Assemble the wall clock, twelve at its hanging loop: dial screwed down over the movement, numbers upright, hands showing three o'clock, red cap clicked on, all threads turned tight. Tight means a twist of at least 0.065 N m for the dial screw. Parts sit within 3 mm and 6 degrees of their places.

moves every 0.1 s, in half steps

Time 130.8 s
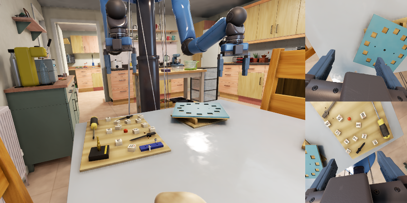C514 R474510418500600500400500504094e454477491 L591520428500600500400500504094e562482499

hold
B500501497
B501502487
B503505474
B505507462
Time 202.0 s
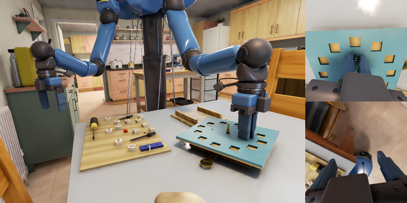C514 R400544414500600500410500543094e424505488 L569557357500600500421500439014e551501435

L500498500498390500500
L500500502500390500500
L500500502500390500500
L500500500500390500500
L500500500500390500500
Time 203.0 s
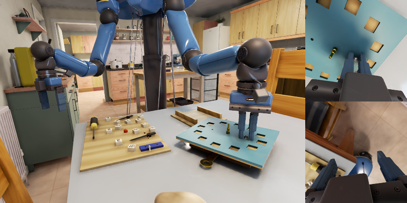C514 R400544414500600500410500543094e424505488 L569557357500600500587500451014e551501435

L500500502500398500500
L500498502500436500500
L500498500500478500500
hold
L500500500500500500486
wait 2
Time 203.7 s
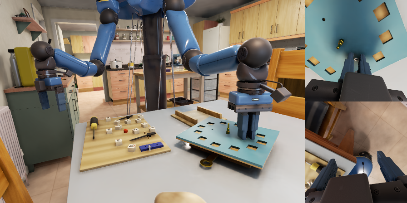C514 R400544414500600500410500543094e424505488 L569557357500600500600500499014e551501435

hold
hold
hold
L500500502500508500500
L500500502500546500500
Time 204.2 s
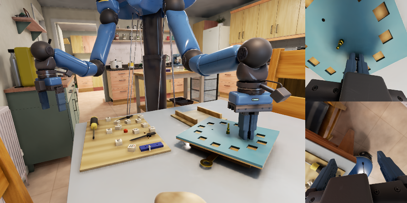C514 R400544414500600500410500543094e424505488 L569557357500600500600500496007e551501435

L500500502500586500500
L500500502500606500500
L500500500500610500500
L500500500500610500500
L500500500500610500500
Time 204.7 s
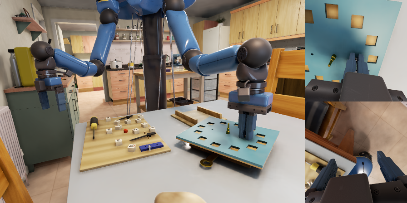C514 R400544414500600500410500543094e424505488 L569557357500600500564500423007e551501435

L500500502500610500500
L500500502500610500500
L500500500500610500500
L500500500500610500500
L500500500500610500500
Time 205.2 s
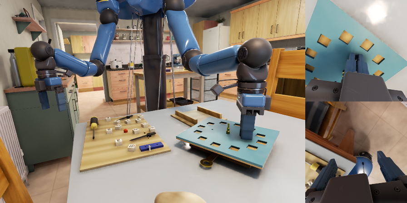C514 R400544414500600500410500543094e424505488 L569557358500600500466500406007e551501435

L500500500500610498500
L500500500500610498500
L500500500500610500500
L500500500500610500500
L500500500500610500500
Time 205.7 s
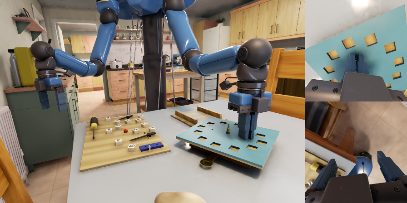C514 R400544414500600500410500543094e424505488 L569557358500600500400500491007e551501435

L500500500500610500500
L500500500500610500500
L500500500500610498500
L500500500500610498500
L500500500500610500500
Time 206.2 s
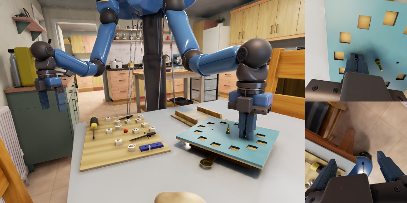C514 R400544414500600500410500543094e424505488 L569557358500600500442500581007e551501435

L498500500500610500500
L498500500500610500500
L498500500500610500500
L498500500500610500500
L498500500500610500500
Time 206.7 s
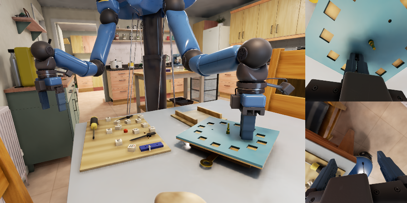C514 R400544414500600500410500543094e424505488 L569557357500600500540500591007e551501435

L498500500500610500500
L500500500500602500500
L500500502500564502500
hold
hold
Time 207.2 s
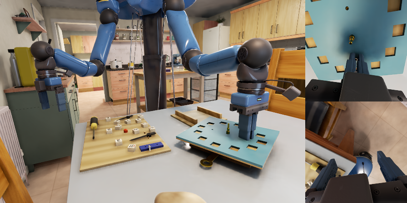C514 R400544414500600500410500543094e424505488 L569557357500600500590500544007e551501435

L498500500500500500500
L498500500500500500510
L498500500500500500507
hold
hold
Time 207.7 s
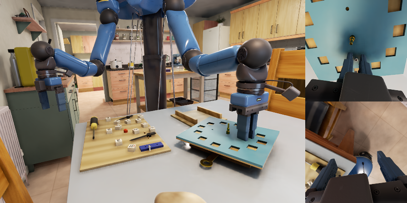C514 R400544414500600500410500543094e424505488 L569557357500600500590500544017e551501435

L500498502500492500500
L502498502500454500500
L502500500500412500500
L500500500500394500500
L500498500500392500500
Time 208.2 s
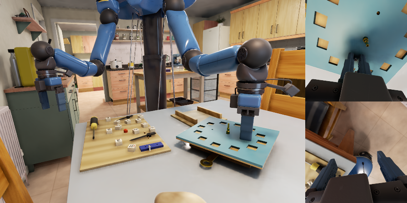C514 R400544414500600500410500543094e424505488 L569557358500600500545500589014e551501435

L500498500500390500500
L500500500500390500500
L500500500500390500500
L500500500500390500500
L500498500500390500500
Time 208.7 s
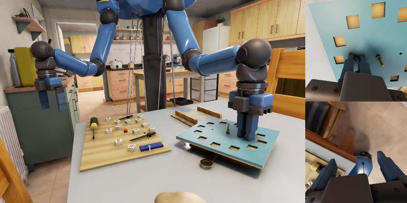C514 R400544414500600500410500543094e424505488 L569557357500600500446500584014e550501435

L500498500500390500500
L500500500500392500500
L500500502500392500500
L500498502500390500500
L500500500500390500500
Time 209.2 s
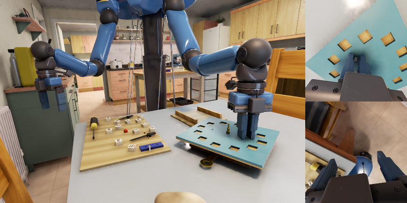C514 R400544414500600500410500543094e424505488 L569557358500600500400500496014e550501435

L500500500500390500500
L500498500498390500500
L500498500498390500500
L500500500500390502500
L500500500500390502500
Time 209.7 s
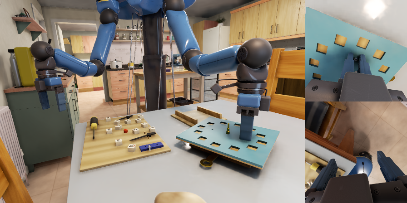C514 R400544414500600500410500543094e424505488 L569557357500600500452500412014e551501435

L500500500500390500500
L500500500500390500500
L500498502500390500500
L500498502500390500500
L500500500500390500500
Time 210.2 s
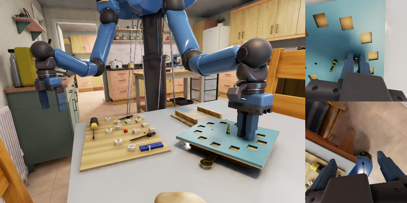C514 R400544414500600500410500543094e424505488 L569557358500600500552500414014e551501435

L500500500500390500500
L500498500500390500500
L500498500500390500500
L500500500500398500500
L500500500500436500500
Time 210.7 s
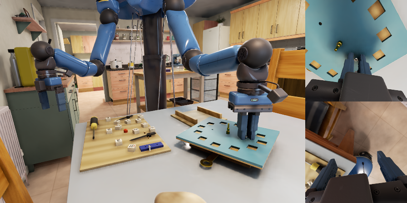C514 R400544414500600500410500543094e424505488 L569557357500600500600500494014e551501435

hold
hold
L500498502500500500486
hold
L500500500
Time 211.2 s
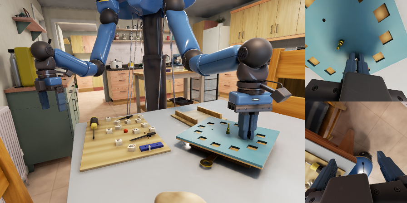C514 R400544414500600500410500543094e424505488 L569557358500600500600500499007e551501435

hold
L500500500500508500500
L500500500500546500500
L500500500500588500500
L500500500500606500500
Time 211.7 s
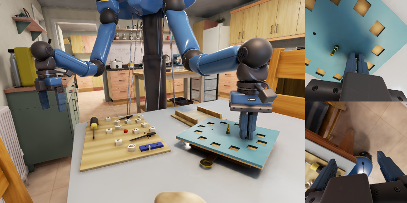C514 R400544414500600500410500543094e424505488 L569557358500600500590500456007e551501435

L500500500500610500500
L500500500498610500500
L500500500498608500500
L500500500500610500500
L500500500500610500500
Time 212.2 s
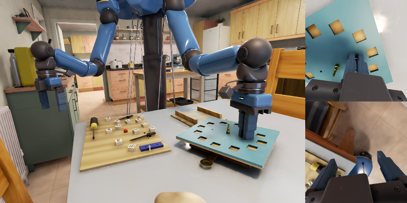C514 R400544414500600500410500543094e424505488 L569557357500600500507500400007e551501435

L498500500500610500500
L498500500500610500500
L498500500500610500500
L500500502500610500500
L500500502500610500500
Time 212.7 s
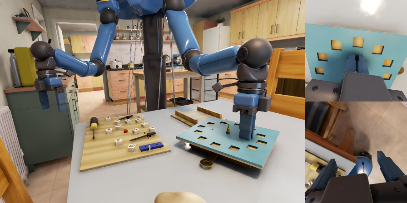C514 R400544414500600500410500543094e424505488 L569557357500600500418499443007e551501435

L500500502500610500500
L498500502500610500500
L498500502500610498500
L500500502500610498500
L500500502502610500500
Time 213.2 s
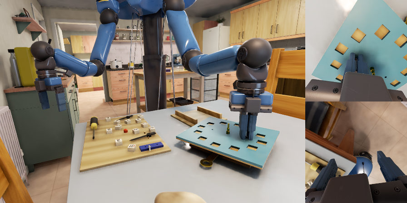C514 R400544414500600500410500543094e424505488 L569557357500600499409500542007e551501436

L500500502502608500500
L500500502500610500500
L500500502500610500500
L500500502500610500500
L500500500500610500500
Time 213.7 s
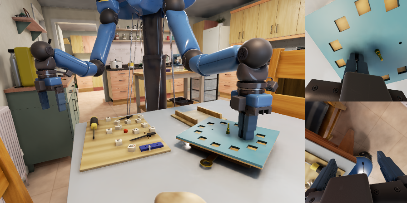C514 R400544414500600500410500543094e424505488 L569557357500600500490500599007e551501435

L500500500500610498500
L500500500500610498500
L500500500500610500500
L500500500500610500500
L500500500500602500500
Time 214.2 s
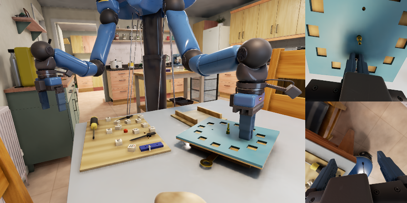C514 R400544414500600500410500543094e424505488 L569557358500600500580500560007e551501435

L500500500500564500500
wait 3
L500500500500500500510
L500500500500500500507
hold
hold
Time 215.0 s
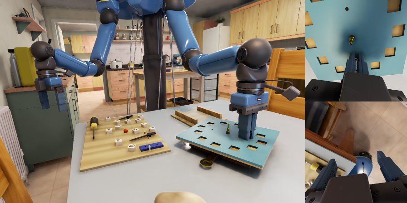C514 R400544414500600500410500543094e424505488 L569557358500600500590500544007e550501435

hold
hold
L500500500500476500500
L500500500500432500500
L500500500500400500500
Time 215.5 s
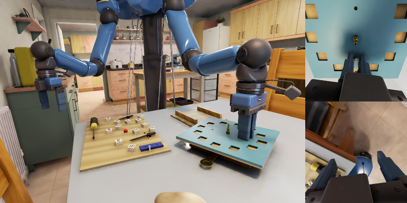C514 R400544414500600500410500543094e424505488 L569557358500600500583500556014e550501435

L502500500500392500500
L502500500500390500500
L500500500500390500500
L500500502500390500500
L500500502500390500500
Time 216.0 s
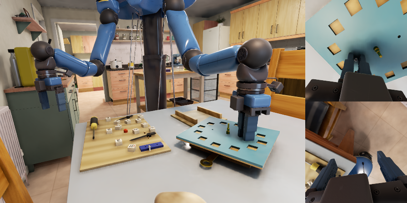C514 R400544414500600500410500543094e424505488 L569557357500600500485500599014e551501435

L500500500500390500500
L500500500500390500500
L500500500500390500500
L500500500500390500500
L500500500500390500500
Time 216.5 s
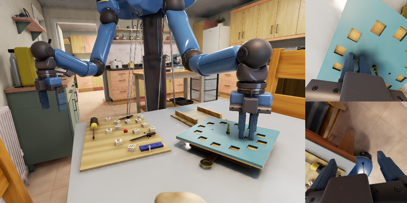C514 R400544414500600500410500543094e424505488 L569557358500600500407500537014e551501435

L500500500500390500500
L500500500500390500500
L500498500500390500500
L500498500500390500500
L500500500500390500500
